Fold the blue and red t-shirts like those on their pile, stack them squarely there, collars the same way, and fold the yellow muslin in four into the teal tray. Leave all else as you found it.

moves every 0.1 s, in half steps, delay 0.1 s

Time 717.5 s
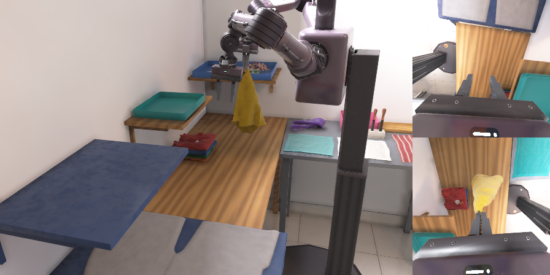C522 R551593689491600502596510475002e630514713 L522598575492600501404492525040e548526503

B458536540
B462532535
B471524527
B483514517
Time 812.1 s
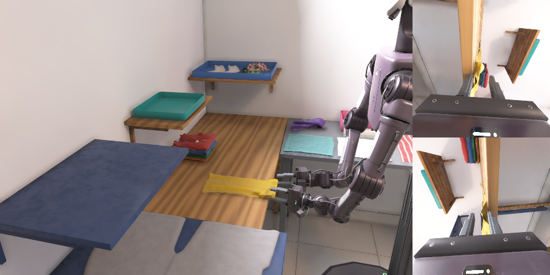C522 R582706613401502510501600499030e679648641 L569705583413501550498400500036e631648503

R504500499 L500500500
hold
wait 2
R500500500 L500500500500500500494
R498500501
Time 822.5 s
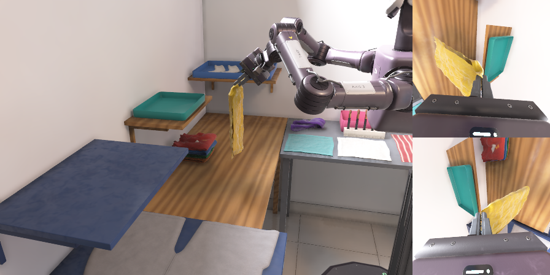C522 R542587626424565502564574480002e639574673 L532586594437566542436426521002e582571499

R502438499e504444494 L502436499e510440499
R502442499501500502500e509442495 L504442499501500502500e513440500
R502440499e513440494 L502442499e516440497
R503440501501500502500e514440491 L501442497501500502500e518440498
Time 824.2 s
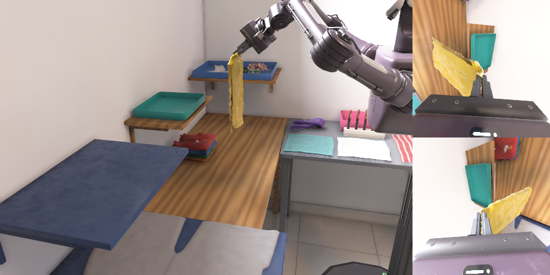C522 R542558627422563503561576480002e646543669 L532557594435563542439424520002e591541498

hold
hold
hold
L504498499
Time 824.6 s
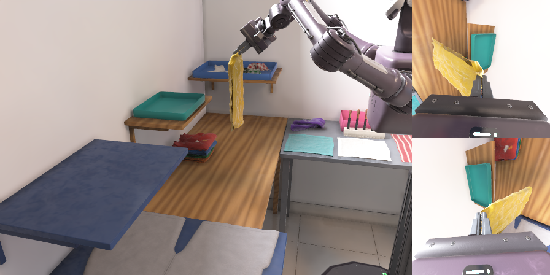C522 R542558627422563503561576480002e646543669 L532557594435563542439424520002e591541498

R504490499e497492499 L504490499e499492503
R504476499e497478499 L504474499e499478503
R504460499e497466499 L504460499e499466503
R506450498e496458495 L504450499e500458506
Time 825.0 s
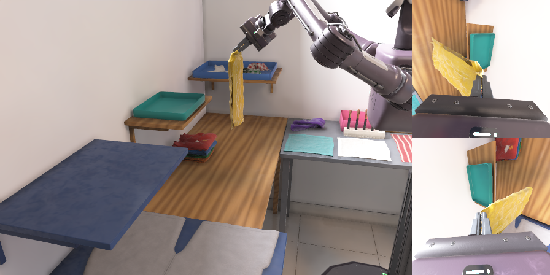C522 R542554627422563503561576480002e646541669 L532554594435563543439424520002e591538498

R503448497e496458495 L504448499e500458506
R504454499e495460497 L504456499e497462505
R502456499e496460499 L502458499e497460503
R502456499e497458499 L502456499e499458503
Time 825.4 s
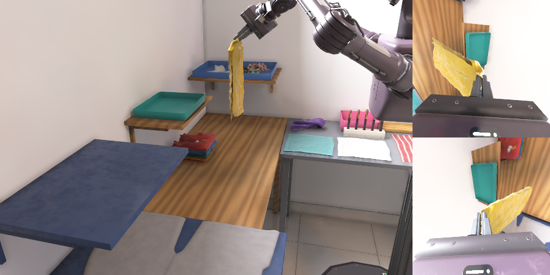C522 R542543626422563503561577480002e646531668 L532543594435563543439424520002e591529499

R502458499e497460499 L504456499e499460503
R504458499e497462499 L504458499e499462503
R504458499e496462499 L504458499e497462503
R504456499e496460499 L504456499e497460505
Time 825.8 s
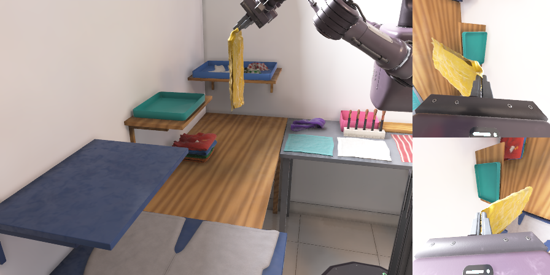C522 R542534627422563503561577480002e646522668 L532534594435563543439424520002e592519499

R504460499e496460499 L504458499e497460503
R504468499e497466503 L504468499e496464499
R504484499e496482501 L504484499e496480499
Re497496499
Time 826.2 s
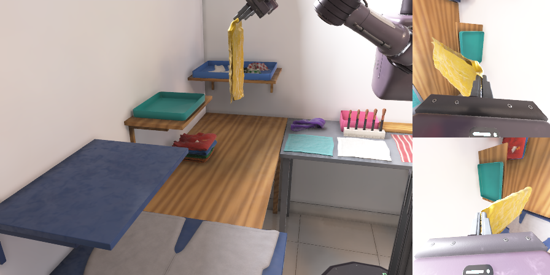C522 R542526626422563503561577480002e646513669 L532526594435563543439424520002e591510498

hold
L501496497
hold
hold
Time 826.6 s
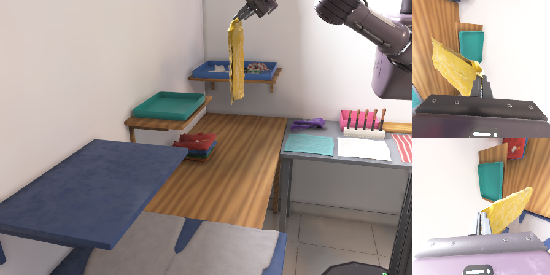C522 R542527627422563503561576480002e646512669 L532526594435563542438424520002e591510498

hold
R504496499
hold
B501500500
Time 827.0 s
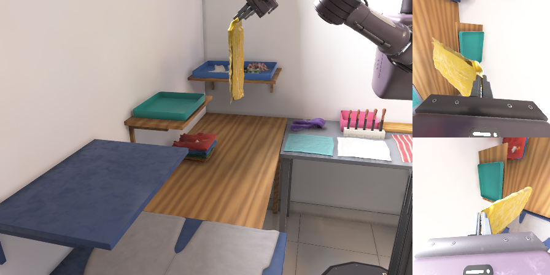C522 R542526626422563503561576480002e646512669 L532526594435563543439424520002e591509498

B506499500
B513498500
B521497500
B527496501
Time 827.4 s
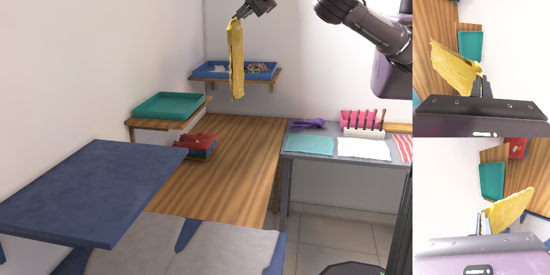C522 R540526627422563503561577481002e644512670 L530525595435563543439423519002e589510499

B532495501
B536495500
B539494500
B542494501
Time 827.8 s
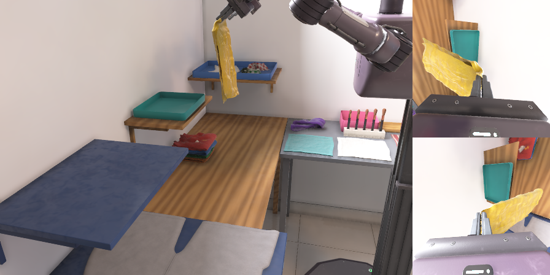C522 R525527635423563503562576480002e631512676 L514526602435563542438424520002e577510505

B543494501
B542494500
B541494500
B539494501
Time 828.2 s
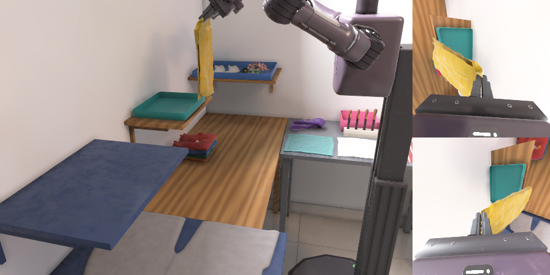C522 R508527643422563503561576481002e614512684 L498526610435563542438424520002e560509513

B536495501
B532495501
B526496500
B520497500
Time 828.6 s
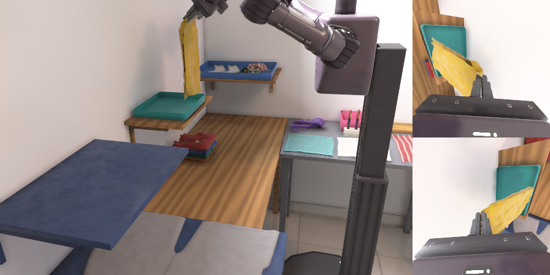C522 R494527649422563502562576481002e600512691 L484526617435563542438424519002e545509520

B514498500
B507499500
hold
hold
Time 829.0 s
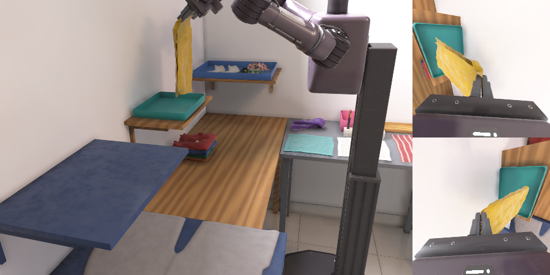C522 R489527652422563502562576481002e594512694 L479526619435563542438424519002e540509523

hold
hold
hold
hold
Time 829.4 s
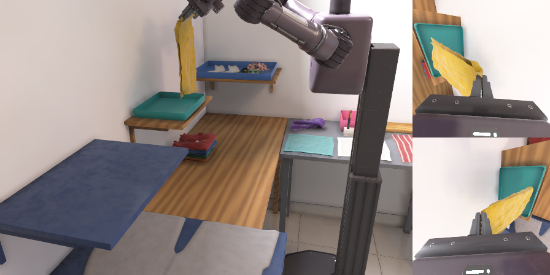C522 R491526651422563502561577481002e594512694 L480526618435563542439424519002e540509523

hold
hold
hold
hold
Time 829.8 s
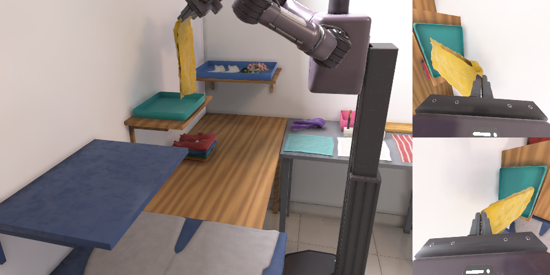C522 R490527651422563502562576481002e594512694 L479526619435563542438424519002e539509523

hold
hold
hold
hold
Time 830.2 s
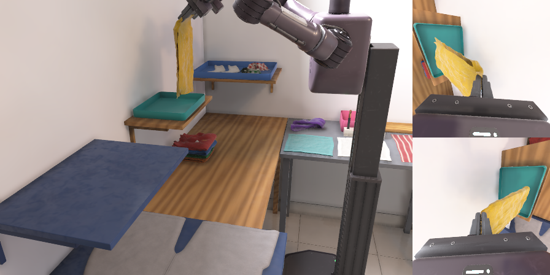C522 R490526651422563502561576481002e594512694 L480526618435563542438424519002e540509523

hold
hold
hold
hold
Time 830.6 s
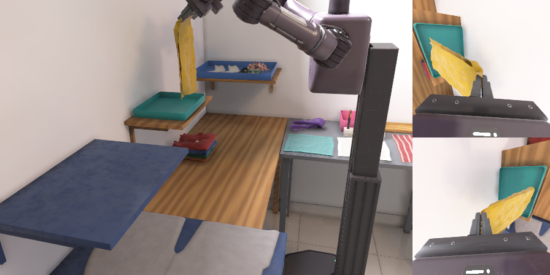C522 R490527651422563502562576481002e594512694 L480526619435563542438424519002e539509523

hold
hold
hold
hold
R506502498 L504504499
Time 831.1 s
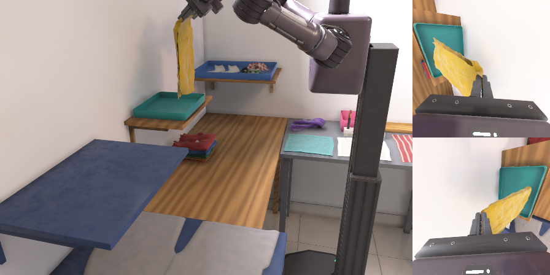C522 R490526651422563502561576481002e594512694 L480526619435563542438424519002e540509523

R505506496e502496499 L506510498e501498497
R505512496499500498500e504494499 L505516496499500498500e503496495
R508516498e503496501 L507520496e502500493
R507522496499500498500e503500501 L505526496e502500493
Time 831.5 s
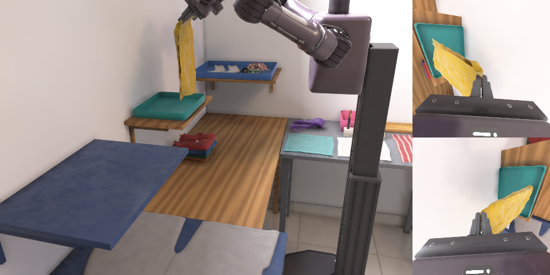C522 R490528651423563502562576481002e595511694 L480528618435564542438424520002e540509522

R505526496499500498500 L503532497499500498500e504498492
R504528499499502496500e502498499 L504532499499502496500e500504494
R504530499e500498500 L504532499
R501530497499500498500 L504532499499500498500
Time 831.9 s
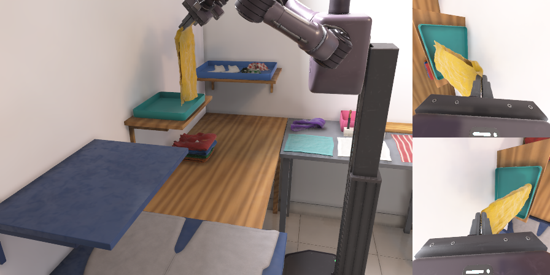C522 R491534651424565502563575480002e596511695 L480535618437565542437425520002e541509520

R502532499 L502532499
R500532500499500498500 L498532501499500498500
R497532503 L496532501499500498500
R494528502499500498500 L494530502499500498500
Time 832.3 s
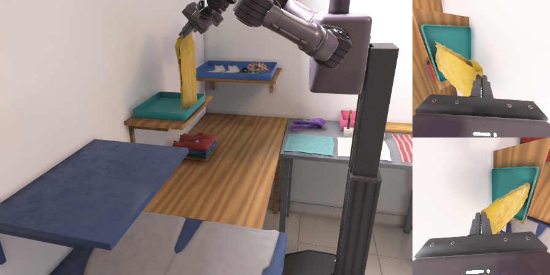C522 R490541650425566502564574479002e596513697 L480542618437566542436426521002e539512519

R492526502 L492526502499500498500
R487524504499500498500 L487522504499500498500
R483524505499500498500 L483524505
R479524507 L481524506499500498500
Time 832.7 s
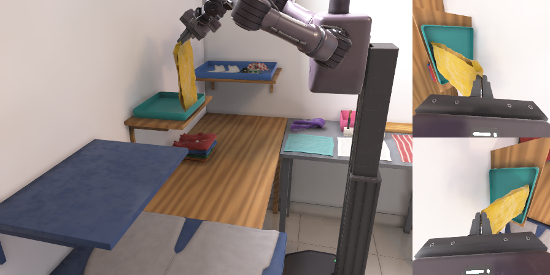C522 R488547651426567502565573479002e594516697 L477549619439567541435427521002e538514520

R479522507 L479522507
R481522506 L479522507
R483522505 L481520506
R483520505500500500500 L483520505
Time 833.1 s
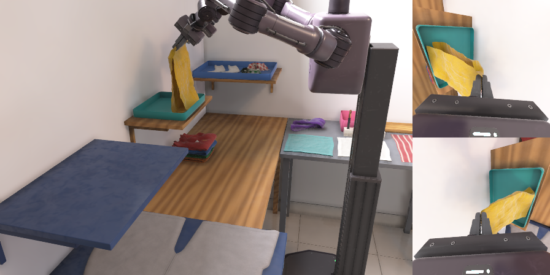C522 R482553653426568502566572479002e592518696 L472554621439568541434428521002e536517522

R481520506 L483522505
R481522506 L481522506
R481522506500500500500 L481522506
R481522506 L481520506
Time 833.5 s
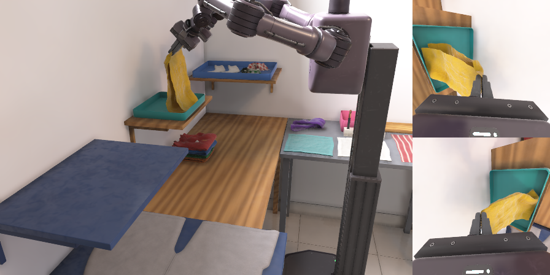C522 R477559655426568502566572479002e589522695 L466560623439568541434428521002e534520525

R483518505 L483520505
R490510503 L490510503
hold
hold
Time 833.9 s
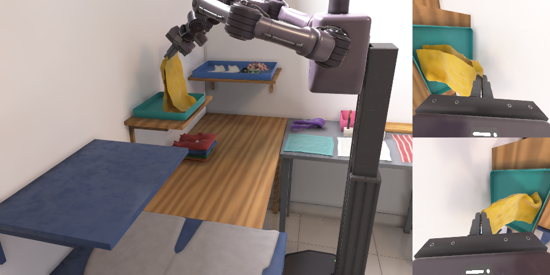C522 R473562656427568502566572479002e587523694 L463564624439568541434428521002e533522526

hold
hold
hold
R500500500 L500500500
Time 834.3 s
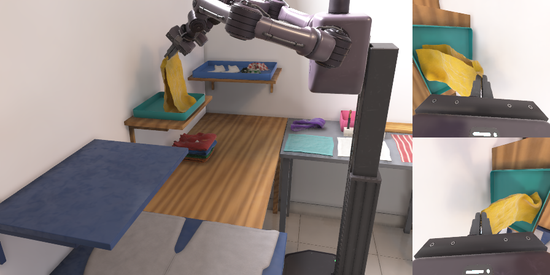C522 R474562656426568502566572479002e587523694 L463563624439568541434428521002e533522526

R500500500 L500500500
L502500499
R504498499
hold
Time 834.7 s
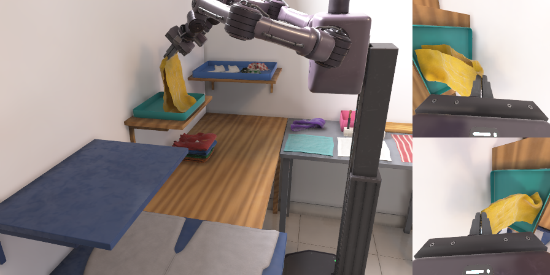C522 R473562656427568502566572479002e587523694 L462564624439568541434428521002e533522526

hold
R492508502 L492508502
R483518505 L483518505
R479524507 L479524507
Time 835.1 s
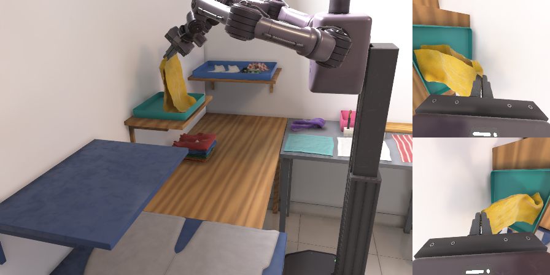C522 R472563657427568502566572479002e587523694 L461565624439568541434428521002e533522527

R479522507 L478522505
R481522506 L479520507
R483520505 L483520505
R483518505 L483520505
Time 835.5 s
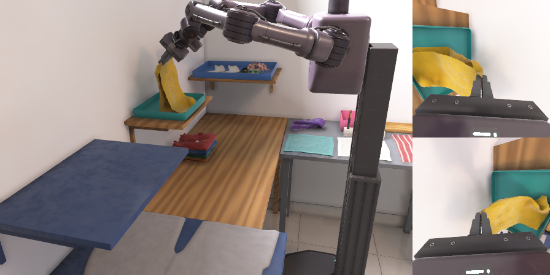C522 R466569658427568502566572479002e584526692 L456570626439568541434428521002e532525530

R483520505 L483520505
R481520506 L481522506
R479522507501500502500 L479522507501500502500
R479522507 L481520506
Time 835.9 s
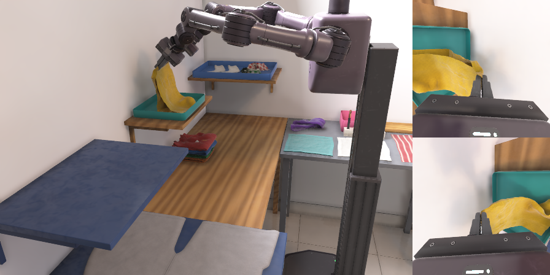C522 R461574660426568502566572479002e581529690 L451575628439568541434428521002e531528533

R482522508 L483520505
R483520505 L481520506
R483520505 L481520506
R481520506 L483520505501500502500
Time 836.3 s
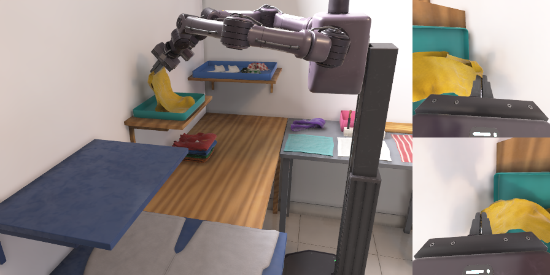C522 R456579661426567502566573479002e579531688 L446580629439567541434427521002e530531537

R481520506501500502500 L483520505
R485518505 L485520505
R487516506 L486516502
R492512502 L490510503
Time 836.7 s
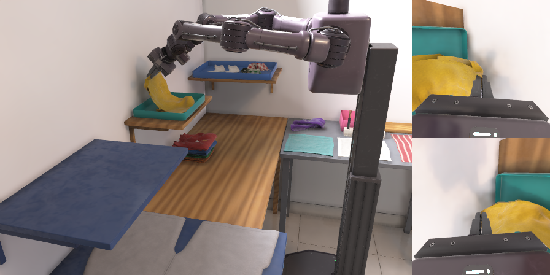C522 R451583663426567502565573479002e576534685 L441585631438567542435427521002e530534541

R496508501 L494506502
hold
hold
hold
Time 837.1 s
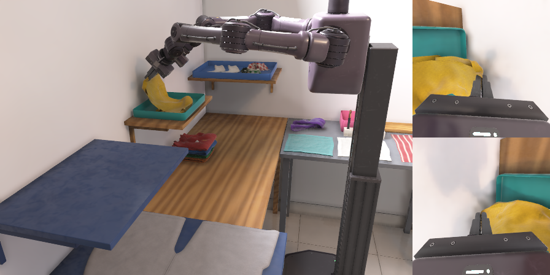C522 R450585664426567502565573479002e575536683 L439586631438567542435427521002e530535543

hold
hold
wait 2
L506500498
R506498498
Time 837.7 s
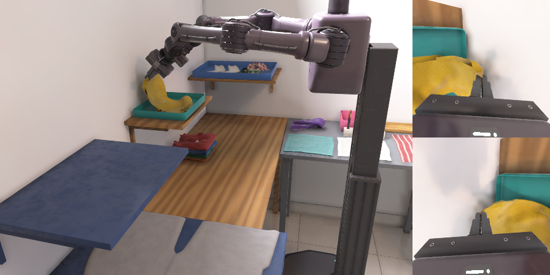C522 R450585664426567502565573479002e575536683 L439586631438567542435427521002e530535543

hold
hold
hold
R504494499 L504494499
R504488499 L504488499
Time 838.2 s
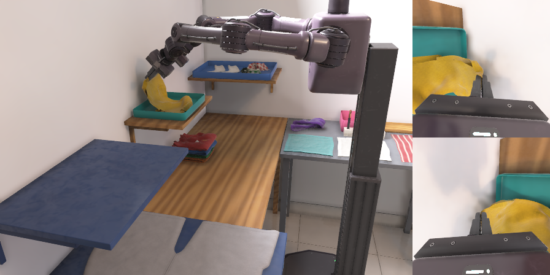C522 R450585663426567502565573479002e575536683 L440586631438567542435427521002e530535543

R504482499 L504482499
R504478499 L504478499
R502474499 L504474499
R503470501 L504472499
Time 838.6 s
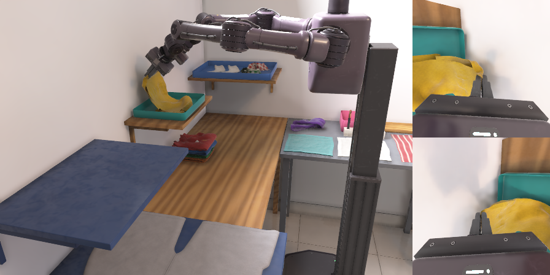C522 R450582663426567502565573479002e575534683 L439583631438567542435427521002e530534543

R503470501 L502470499
R502470499 L502470499
R502470499 L501472497
R503468501 L501472497
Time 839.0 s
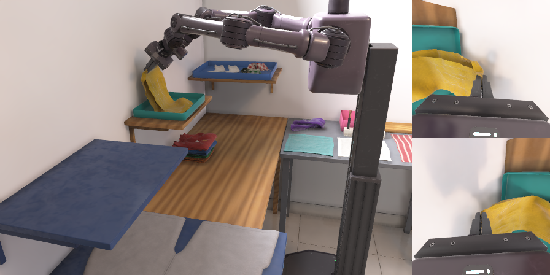C522 R449576664426567502565573479002e575531682 L439577632438567542435427521002e531531544

R502468499 L502470499
R502470499 L504470499
R504470499 L504470499
R504470501 L502470499
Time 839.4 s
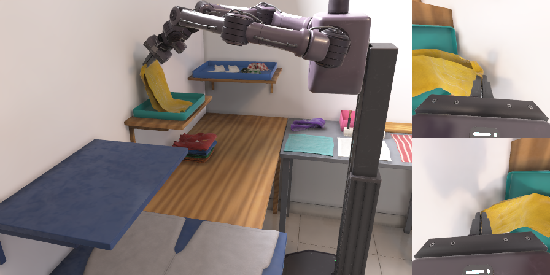C522 R449569664426567502565573479002e574529680 L439571632438567542435427521002e531529545

R503470501 L501470497
R502470499 L503472497
R504472499 L504474499
R504476499 L504478499
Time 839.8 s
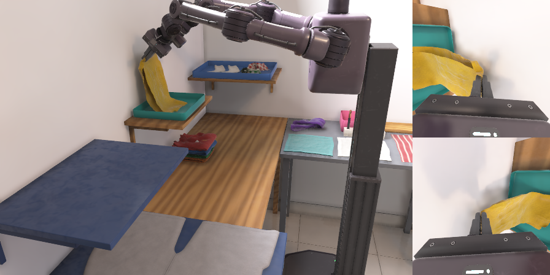C522 R448563664426567502565573479002e574526677 L438565632438567542435427521002e532526547

R504482501 L504484499
R504488499 L503488497
R504494499
hold
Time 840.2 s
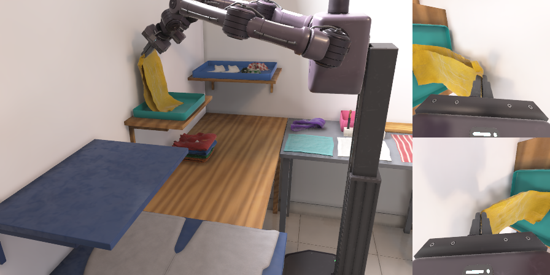C522 R448559664426567502565573479002e573524676 L438561632438567542435427521002e533524549

hold
hold
L506498498
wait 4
R508500499
hold
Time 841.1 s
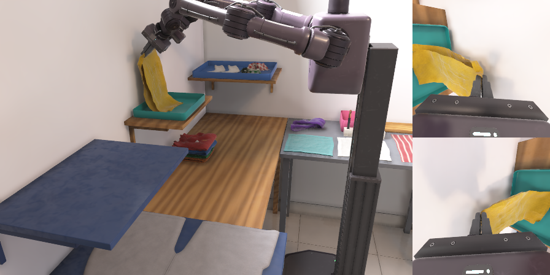C522 R448559664426567502565573479002e573524676 L438561632438567542435427521002e533524549

hold
hold
R508496498 L507496496e505498509
R511492496e497494490 L511492494e504494505
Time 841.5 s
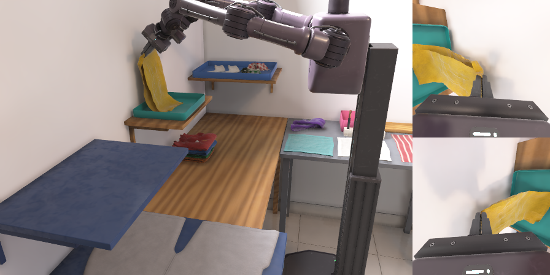C522 R448559665426567502565573479002e574524676 L438561632438567542435427521002e533524549

R517486495e500490494 L517486493
R520482491 L523484493
R525482492499500498500 L525480492
R525478492 L525476492499500498500
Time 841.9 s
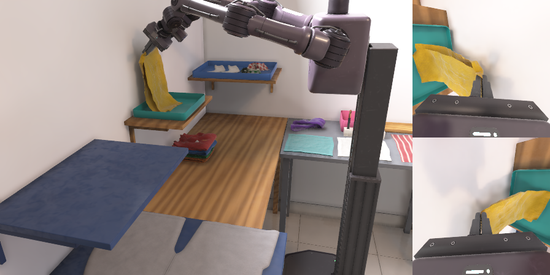C522 R450557664426567502565573480002e575522678 L440559631438567542435427521002e533522546

R527480492 L527478492
R527480492 L527480492
R527478493497500499500 L526478490
R527480492 L527478492501500497500
